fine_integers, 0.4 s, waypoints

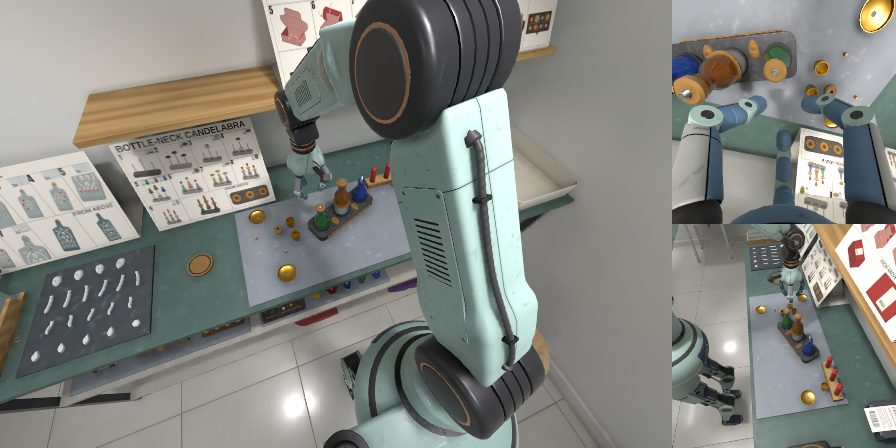R 505 96 208, 0 0 -100, 24 97 0, 43, tips 0 -29 146, 25 15 146, -26 15 147. Base. Head -20 57. Camera 35 186 746, 51 -19 -84, -35 -94 0
50538,9570,20835,3782,31182,-38,4279,0,-2934,14635,2545,1459,14647,-2570,1452,14675,0,0,0,-3527,9965

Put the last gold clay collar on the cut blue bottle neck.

51592,20992,9826,6580,30747,58,4184,0,-2887,14713,2537,1500,14691,-2584,1450,14670,-3,3,0,-3531,9960
